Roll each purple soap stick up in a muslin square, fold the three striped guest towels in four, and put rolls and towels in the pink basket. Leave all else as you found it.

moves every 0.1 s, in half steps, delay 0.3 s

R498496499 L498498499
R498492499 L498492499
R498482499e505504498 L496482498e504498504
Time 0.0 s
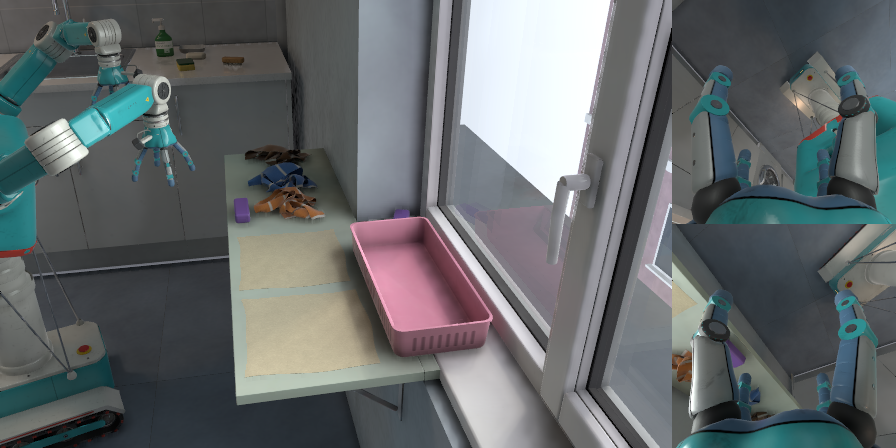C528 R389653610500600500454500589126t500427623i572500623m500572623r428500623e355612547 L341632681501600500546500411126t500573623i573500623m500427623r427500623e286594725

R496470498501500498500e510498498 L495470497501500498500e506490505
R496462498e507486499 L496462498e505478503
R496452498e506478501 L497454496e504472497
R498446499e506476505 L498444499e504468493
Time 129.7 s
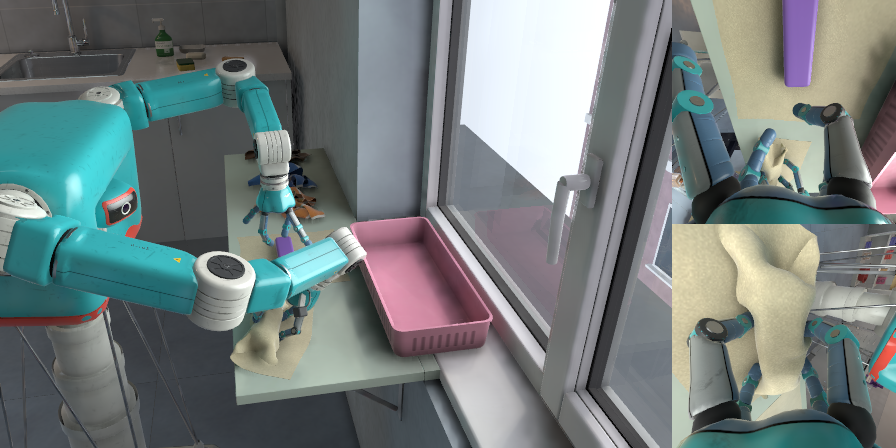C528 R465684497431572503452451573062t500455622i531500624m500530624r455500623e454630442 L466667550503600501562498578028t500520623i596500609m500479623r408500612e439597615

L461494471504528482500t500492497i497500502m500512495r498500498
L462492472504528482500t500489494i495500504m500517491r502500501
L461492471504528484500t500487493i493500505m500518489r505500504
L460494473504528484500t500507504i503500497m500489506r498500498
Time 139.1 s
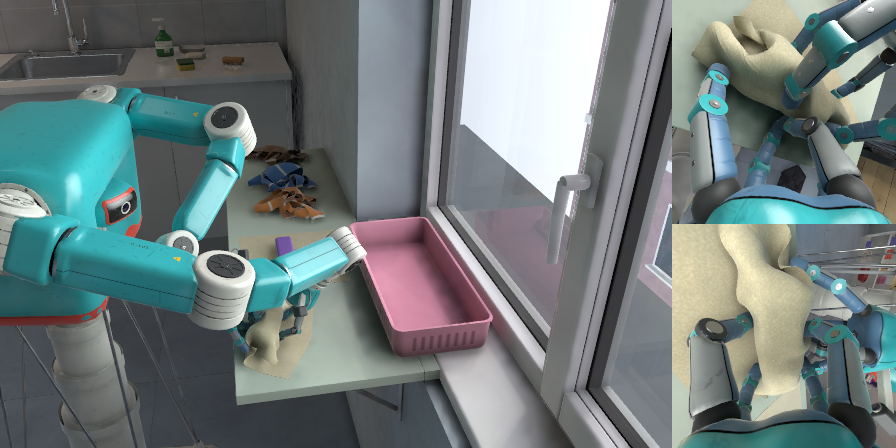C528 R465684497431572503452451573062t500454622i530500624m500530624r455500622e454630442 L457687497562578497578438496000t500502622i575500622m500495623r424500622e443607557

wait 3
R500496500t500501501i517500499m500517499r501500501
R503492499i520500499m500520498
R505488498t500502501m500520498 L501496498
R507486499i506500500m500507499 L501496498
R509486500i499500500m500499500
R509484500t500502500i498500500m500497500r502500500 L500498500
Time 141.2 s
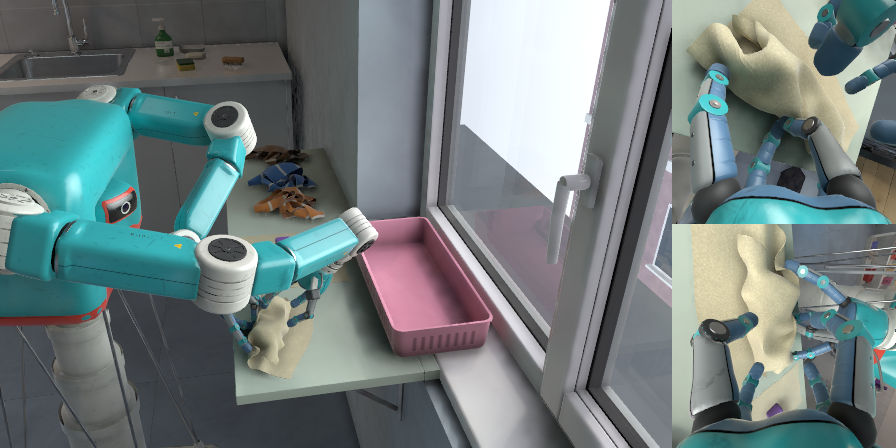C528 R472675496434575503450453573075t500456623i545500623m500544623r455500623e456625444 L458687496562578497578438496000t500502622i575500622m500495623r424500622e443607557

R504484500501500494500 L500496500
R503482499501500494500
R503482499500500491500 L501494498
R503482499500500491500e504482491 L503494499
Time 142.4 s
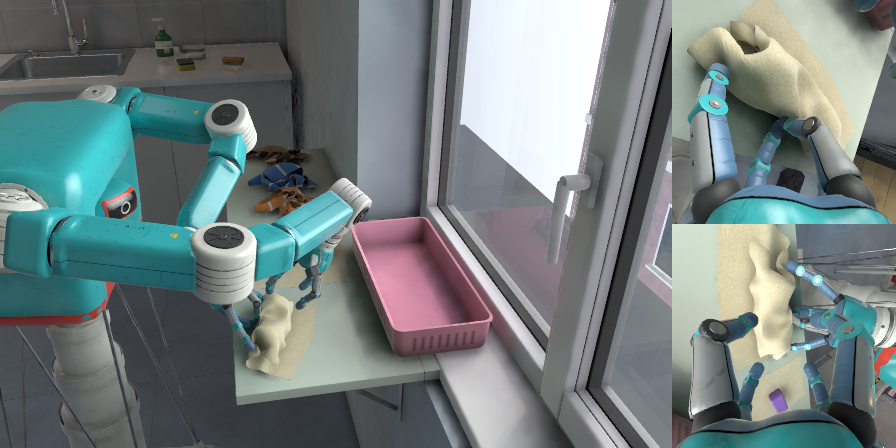C528 R476665496448585502443463573075t500456623i545500623m500544623r455500623e457616439 L460685496562578497578438496000t500502622i575500622m500495623r424500622e444606558

R500482500500500491500 L501496498
R500482500500500491500 L500496500
R500482500500500491500 L502496501
R500482500500500491500
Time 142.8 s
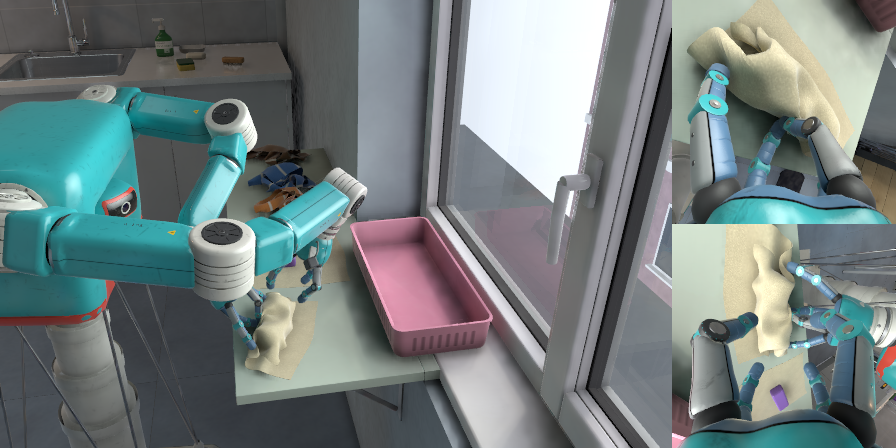C528 R476662496453588502441467573075t500456623i545500623m500544623r455500623e458613437 L461685496562578497578438496000t500502622i575500622m500495623r424500622e444606558

R500482500499500493500 L500496500
R498482499499500493500 L501494498
R498484499499500493500
R498488499500500496500 L500496500
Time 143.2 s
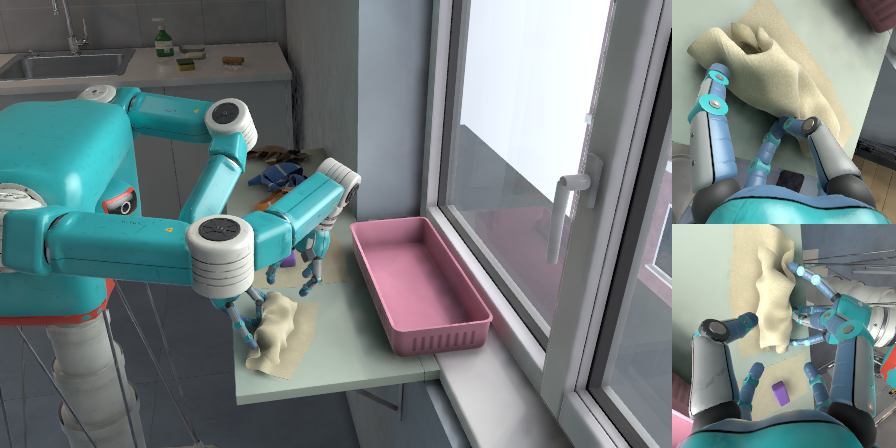C528 R477658496459591502439471573075t500456623i545500623m500544623r455500623e458611435 L461685496562578497578438496000t500502622i575500622m500495623r424500622e444606558

hold
hold
hold
L500496500
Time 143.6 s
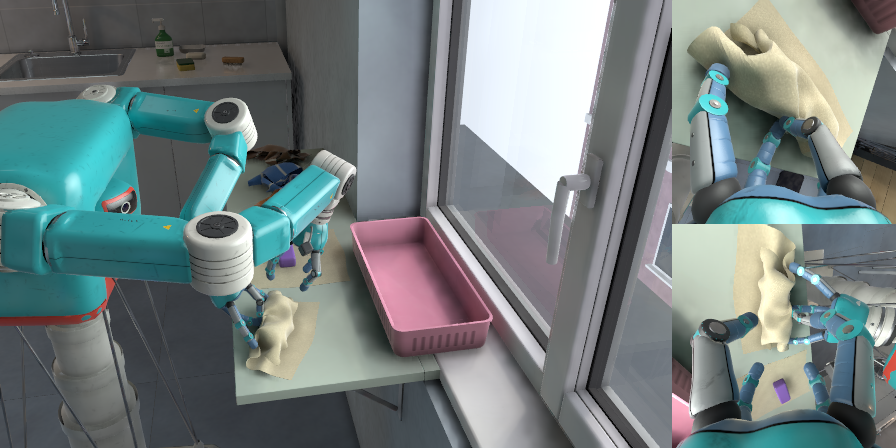C528 R477656496462593502438473574075t500456623i545500623m500544623r455500623e458609434 L461684496562578497578438496000t500502622i575500622m500495623r424500622e444606558

L503494499
L504492500
L507492499
L507492499
L507490499
L507490499
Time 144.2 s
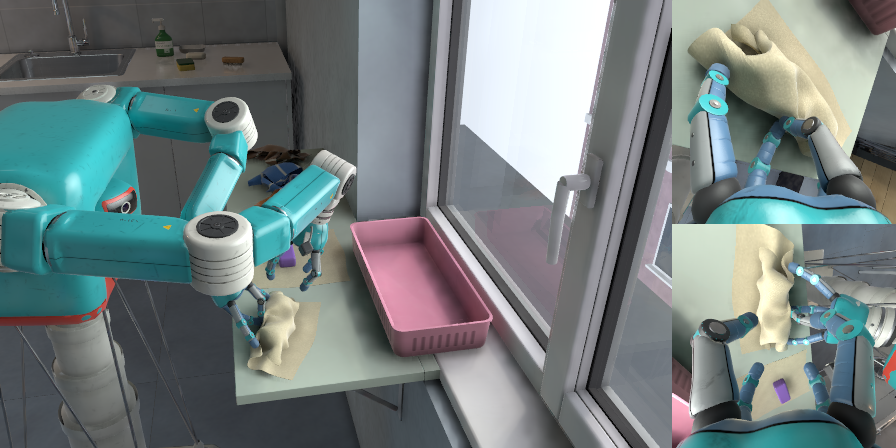C528 R477656496462593502438473574075t500456623i545500623m500544623r455500623e458609434 L462683496562578497578438496000t500502622i575500622m500495623r424500622e444605558

L509492500
L509494500
L507494499
L507492499
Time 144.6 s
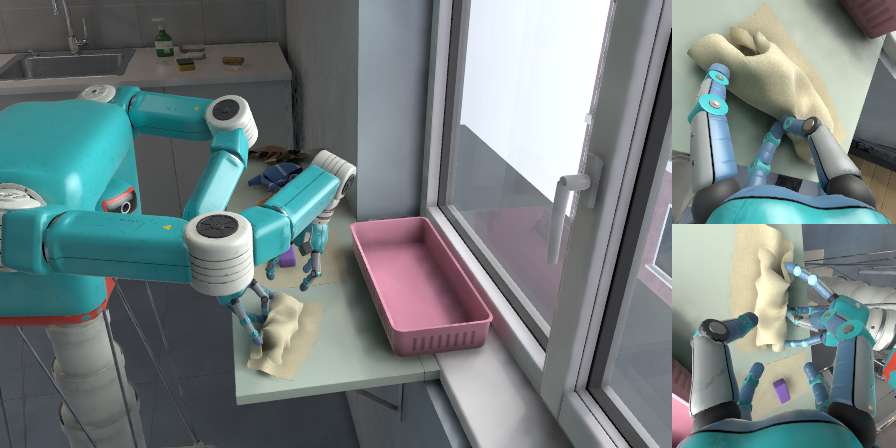C528 R477656496462593502438473574075t500456623i545500623m500544623r455500623e458609434 L464682496562578497578438496000t500502622i575500622m500495623r424500622e444604559

L509494500
L509494500
L507496499
L507496499
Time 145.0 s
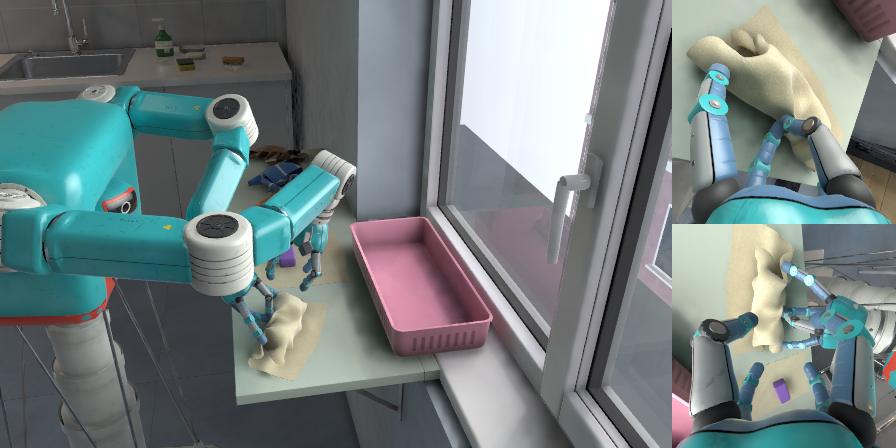C528 R477656496462593502438473574075t500456623i545500623m500544623r455500623e458609434 L467681496562578497578438496000t500502622i575500622m500495623r424500622e444604560

L509496500
L510496498
L510498498
L507498499
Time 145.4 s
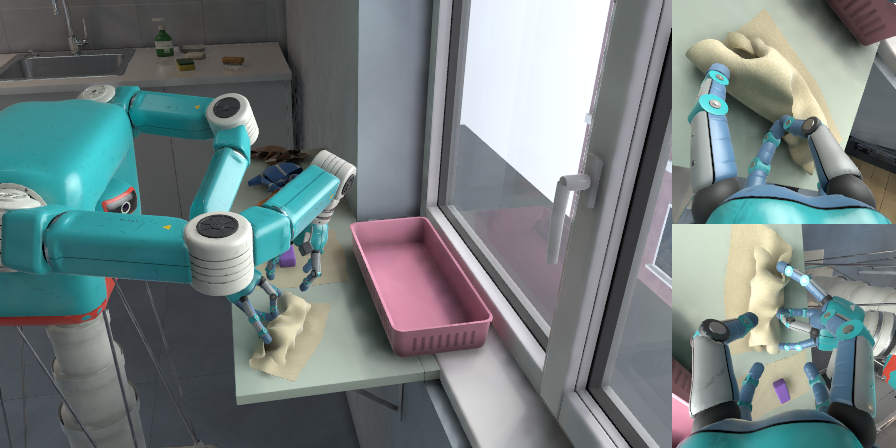C528 R477656496462593502438473574075t500456623i545500623m500544623r455500623e458609434 L468681496562578497578438496000t500502622i575500622m500495623r424500622e444604560

hold
hold
hold
R497496501500506496500t500492500i508500500m500508500r492500500 L490496502
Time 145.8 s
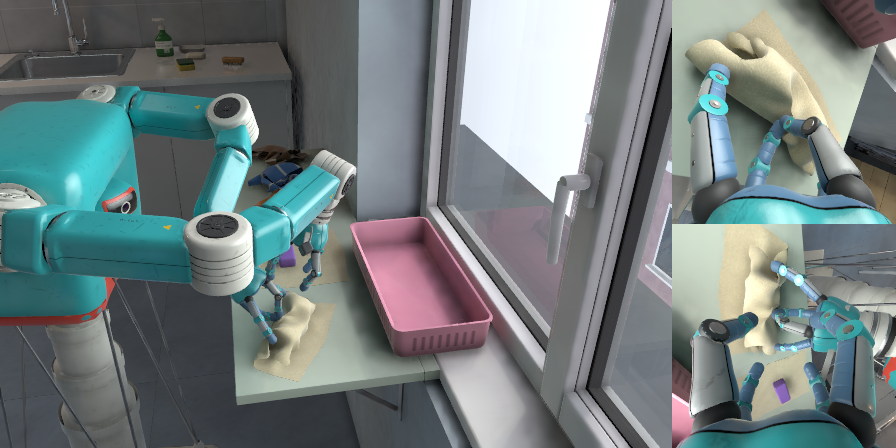C528 R477656496462593502438473574075t500456623i545500623m500544623r455500623e458609434 L471681496562578497578438496000t500502622i575500622m500495623r424500622e444604560

R497498501500512491500t500491500i509500500m500509500r491500500 L479494505
R498498499499518488500 L467492508e500488500
R498500499498520486500e497490479 L462490513
R497508501497514483500m500502500 L465484525
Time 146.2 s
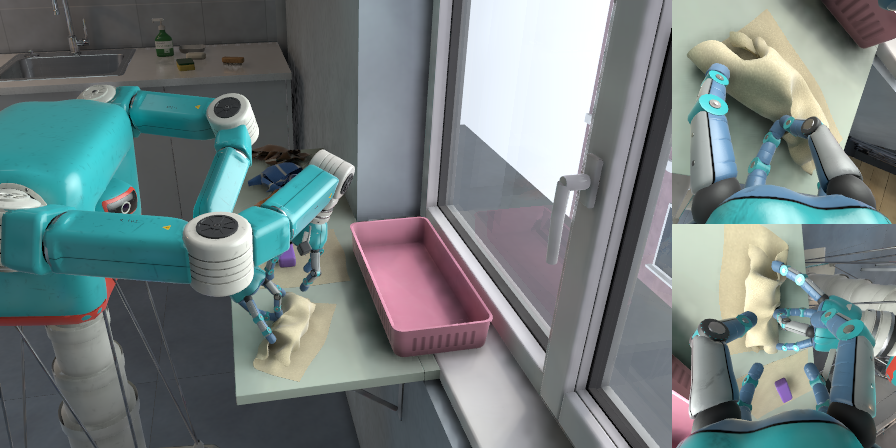C528 R477657496465594503440475576086t500450623i549500623m500549623r450500623e457609433 L469681496562578497578438496000t500502622i575500622m500495623r424500622e444604560

R498514499496506480500 L470480538
R497520501496502480500 L472476547
R498522499497502483500 L475472550
R498522499497500483500 L476472553
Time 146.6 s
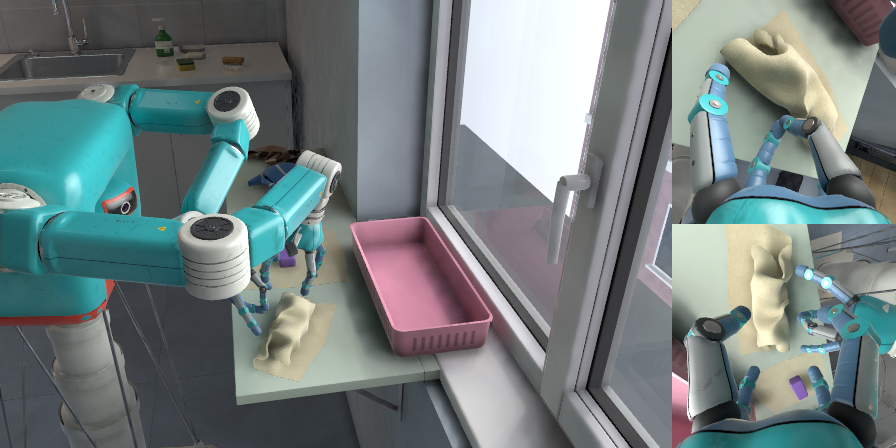C528 R477659496478597504446484583093t500447623i553500623m500553623r447500623e457608429 L461678502562578497578438496000t500502622i575500622m500495623r424500622e445600564

R497522501496500482500 L478472554501498503500t500483487i497500501m500527478r503500501
R497524501496500482500 L482474554496494507500t500490492i495500502m500518487r505500502e501474552
R497524501497500483500 L486478555492490512500t500497497i494500502m500508495r506500502e499480564
R496524498497500483500e499504497 L492480556487486516500t500500499i499500500m500503498r501500500e497486579
